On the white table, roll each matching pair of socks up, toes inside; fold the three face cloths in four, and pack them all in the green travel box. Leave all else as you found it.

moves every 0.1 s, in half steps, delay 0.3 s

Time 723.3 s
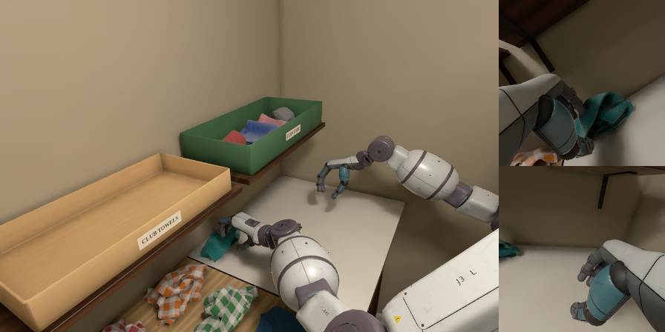C524 R568652524462590480439491579044t521526653i530590655m506590654e697647457 L476669473450580533568559457051t521478653i530406655m505406654e541619332

L475508521500482504500
L467504520500490502500
L466506518500494500500
L468506512
L475500511
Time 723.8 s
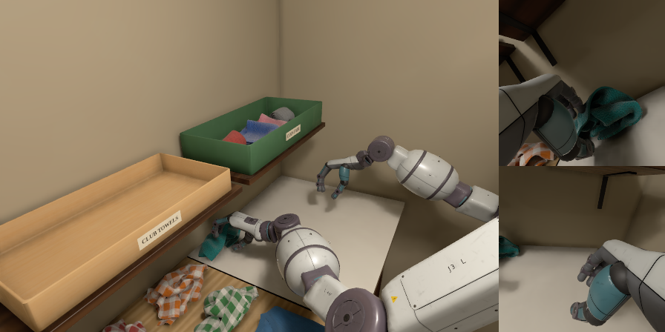C524 R568652524462590480439491579044t521526653i530590655m506590654e697647457 L470671478443579523573562471057t521480653i530403655m505403654e546622347

L485498506
hold
hold
hold
hold
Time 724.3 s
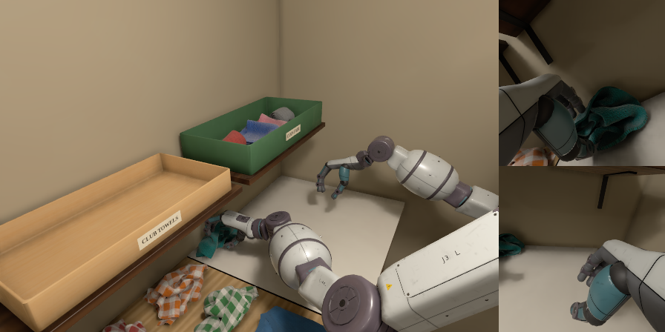C524 R568652524462590480439491579044t521526653i530590655m506590654e697647457 L465672480443579523574562472057t521481653i530403655m505403654e546621351

hold
hold
hold
L502500498
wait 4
L496500500500504500500i500501500m500501500
